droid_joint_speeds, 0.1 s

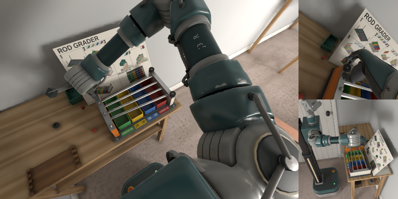R joints 104 22 -124 110 -128 65 -72, 535 -2 132, 0 -1 -100, 100 -8 0, 34, tips 16 22 124, 24 72 125, 7 71 125, -10 40 66, -22 39 60. Torso joints 703. Base. Head -32 59. Camera 112 -38 629, 44 -28 -85, -53 -85 0

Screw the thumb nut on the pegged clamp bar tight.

[0.16, 0.40, -0.30, -0.06, 0.00, -1.60, -1.87, 0.65, -0.004, 0.014, 0.000, 0.002, -0.012, 0.000, -0.006, -0.013, -0.001, 0.000, 0.000, 0.000, 0.000, 0.000, 0.000, 0.000, 0.000, 0.000, 0.00, 0.00, 0.00]
